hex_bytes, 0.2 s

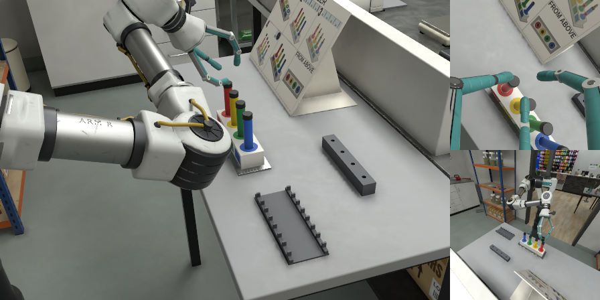R -29 502 1084, 47 77 43, 69 -1 -73, 42, tips 0 -27 199, 24 14 200, -24 13 200. Base. Camera 679, -4 56 83, 100 6 0

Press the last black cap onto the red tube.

84B7EE68E80A81380BC28800800800800800800800800800800800800
